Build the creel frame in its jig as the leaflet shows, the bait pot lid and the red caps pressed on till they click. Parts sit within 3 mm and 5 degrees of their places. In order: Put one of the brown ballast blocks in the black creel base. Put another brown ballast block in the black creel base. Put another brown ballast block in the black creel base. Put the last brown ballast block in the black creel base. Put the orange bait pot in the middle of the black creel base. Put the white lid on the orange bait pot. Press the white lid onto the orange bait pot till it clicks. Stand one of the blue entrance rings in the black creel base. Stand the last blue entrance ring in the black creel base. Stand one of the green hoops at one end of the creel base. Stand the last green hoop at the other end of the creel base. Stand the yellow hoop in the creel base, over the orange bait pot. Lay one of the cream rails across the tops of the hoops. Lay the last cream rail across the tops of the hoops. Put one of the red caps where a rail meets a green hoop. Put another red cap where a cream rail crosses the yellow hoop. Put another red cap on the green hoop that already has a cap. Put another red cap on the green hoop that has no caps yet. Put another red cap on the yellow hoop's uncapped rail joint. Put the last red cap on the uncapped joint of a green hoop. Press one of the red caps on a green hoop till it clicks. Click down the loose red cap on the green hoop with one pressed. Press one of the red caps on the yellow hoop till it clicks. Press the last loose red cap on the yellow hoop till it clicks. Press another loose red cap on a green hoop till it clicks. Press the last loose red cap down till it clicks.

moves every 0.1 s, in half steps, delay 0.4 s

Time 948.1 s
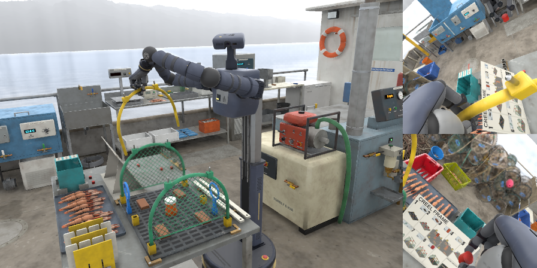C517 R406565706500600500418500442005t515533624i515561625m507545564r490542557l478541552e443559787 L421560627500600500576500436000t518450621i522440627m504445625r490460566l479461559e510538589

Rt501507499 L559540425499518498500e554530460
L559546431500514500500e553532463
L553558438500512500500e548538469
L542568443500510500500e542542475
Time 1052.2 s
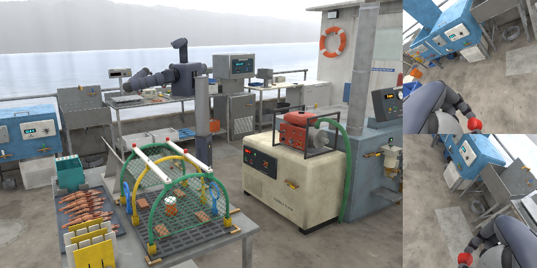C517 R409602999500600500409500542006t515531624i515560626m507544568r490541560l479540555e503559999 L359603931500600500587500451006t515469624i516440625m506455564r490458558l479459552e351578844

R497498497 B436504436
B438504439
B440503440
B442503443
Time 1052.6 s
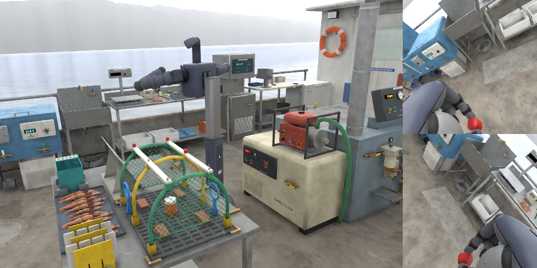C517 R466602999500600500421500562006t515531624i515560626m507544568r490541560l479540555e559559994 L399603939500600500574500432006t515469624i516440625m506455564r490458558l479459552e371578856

B445503445
B447502447
B450502451
R496500499 B453502453
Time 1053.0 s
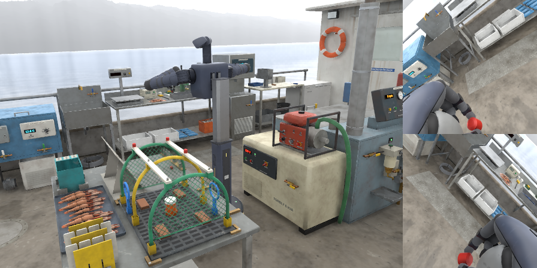C517 R513602991500600500435500576006t515531624i515560626m507544568r490541560l479540555e603559959 L434603938500600500559500419006t515469624i516440625m506455564r490458558l479459552e391578862

B456502455
B459501459
B462501462
R496500501 B466501465
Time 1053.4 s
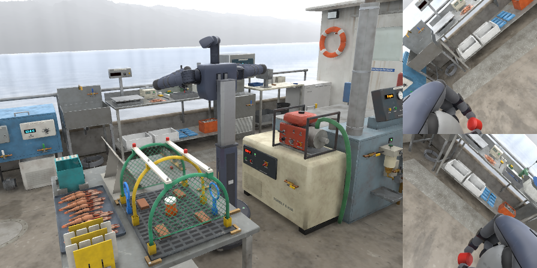C517 R550602970500600500449500586006t515531624i515560626m507544568r490541560l479540555e634559922 L463603931500600500544500410006t515469624i516440625m506455564r490458558l479459552e408578863

L496500501 B469501468
B472500473
L496502501 B476500477
R496500501 B480500479
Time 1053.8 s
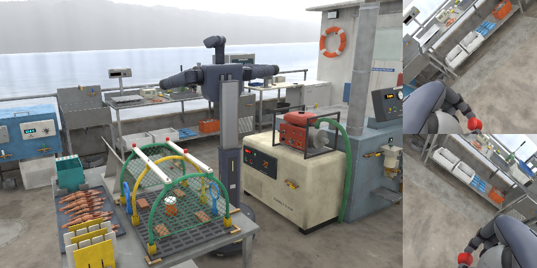C517 R576602950500600500461500592006t515531624i515560626m507544568r490541560l479540555e654559891 L485603923500600500532500405006t515469624i516440625m506455564r490458558l479459552e422578863

B483500481
R497502503 B487500485
L498500501 B491500489
B495500492
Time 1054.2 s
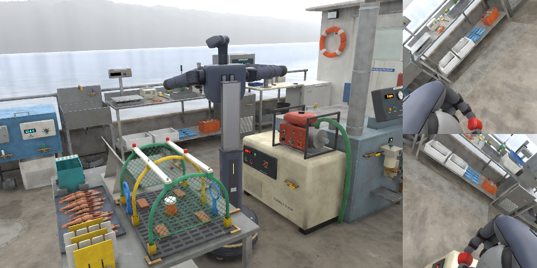C517 R591602935500600500469500595006t515531624i515560626m507544568r490541560l479540555e664559868 L497603915500600500524500403006t515469624i516440625m506455564r490458558l479459552e431578861

B497500496
B492500500
B481500504
B469500508
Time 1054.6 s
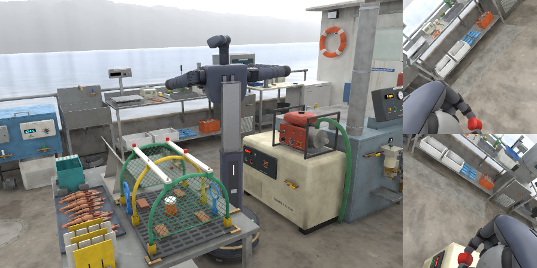C517 R597602928500600500472500596006t515531624i515560626m507544568r490541560l479540555e668559857 L503603912500600500521500402006t515469624i516440625m506455564r490458558l479459552e435578860

B458499514
B449499517
Lt502494499 B441499517
B437499517
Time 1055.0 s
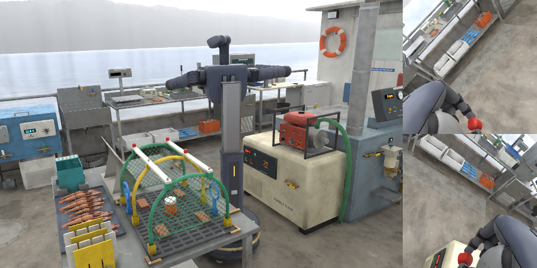C517 R598603925500600499472501596006t515531624i515560626m507544568r490541560l479540555e670559852 L503604909500600499520500402006t515469624i516440625m506455564r490458558l479459552e436578856

R501500502 B436498519
B437498518
B441499515
B447499512
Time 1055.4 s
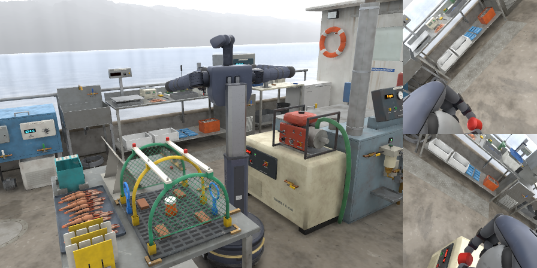C517 R597602903500600500468500595006t515531624i515560626m507544568r490541560l479540555e671559836 L503603882500600500525500403006t516469624i516440625m506455564r490458558l479459552e438578831

B455499512
B465499509
B477499505
B489499501
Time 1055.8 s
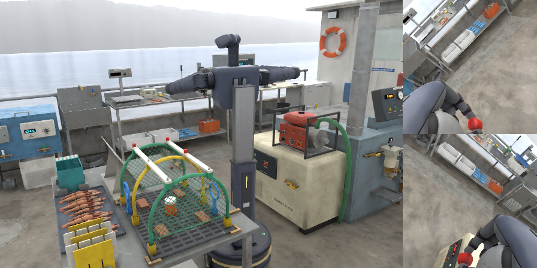C517 R597602879500600500463500593006t515531624i515560626m507544568r490541560l479540555e675559817 L505603853500600500530501405007t516469624i516440625m506455564r490458558l479459552e442578799

hold
R499504509498498501500
hold
R501498497500500500500
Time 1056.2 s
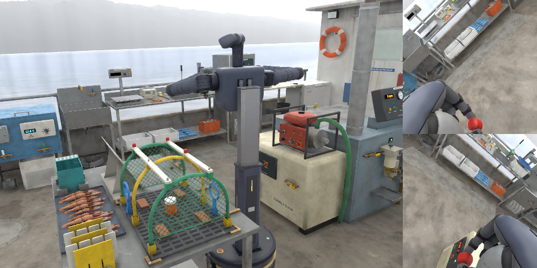C517 R597602867500600501461499592006t515531624i515560626m507544568r490541560l479540555e677559805 L506603838500600501532501405007t516469624i516440625m506455564r490458558l479459552e445578780

hold
L501498496
Lt500493498
hold
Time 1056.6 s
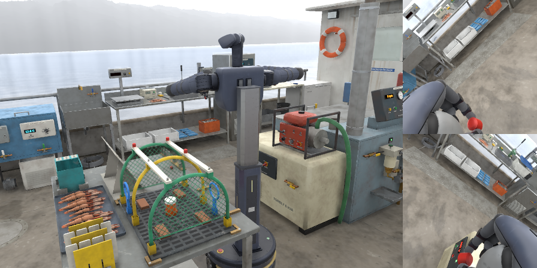C517 R598602868500600500460500592006t515531624i515560626m507544568r490541560l479540555e677559804 L506604840500600500532500405007t516469624i516440625m506455564r490458558l479459552e445578779

R499502503
R500500500 B500500500
B497500501
B490500502
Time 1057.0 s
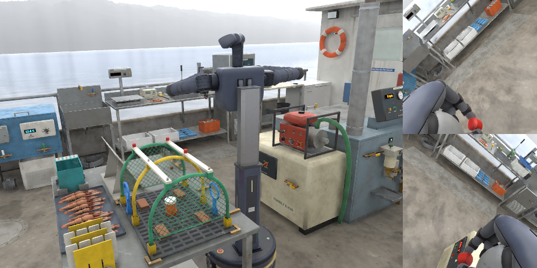C517 R598602867500600500460500592006t515531624i515560626m507544568r490541560l479540555e678559804 L506603839500600500532500405006t516469624i516440625m506455564r490458558l479459552e445578780

B481500503
B472500502
B464500502
B457500504
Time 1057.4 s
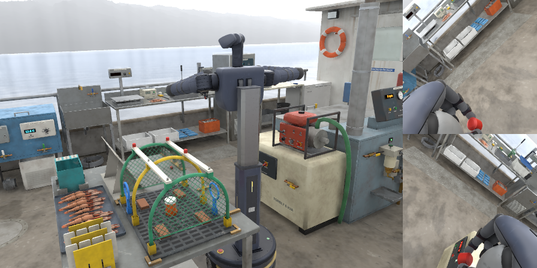C517 R597602867500600500460500592006t515531624i515560626m507544568r490541560l479540555e678559804 L506604839500600500532500405006t516469624i516440625m506455564r490458558l479459552e445578779

B451500506
B445500508
B440500510
B436500511
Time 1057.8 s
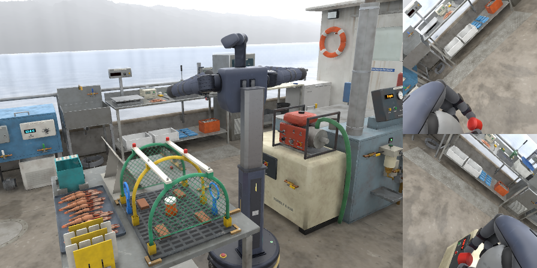C517 R599602855500600500459500591006t515531624i515560626m507544568r490541560l479540555e680559795 L508604826500600500534500406006t516469624i516440625m506455564r490458558l479459552e448578766

B433499512
B431499513
B430499512
B430500510
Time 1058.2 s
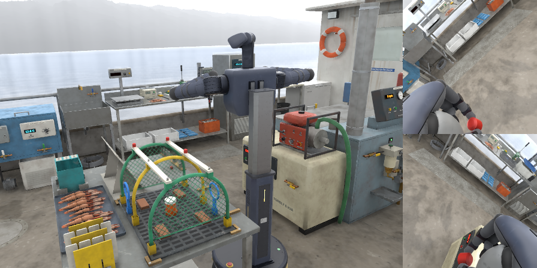C517 R604602833500600500456500590006t515531624i515560626m507544568r490541560l479540555e686559776 L514604801500600500536500407006t516469624i516440625m506455564r490458558l479459552e455578742

B431500511
B434499512
B438499513
B442499510
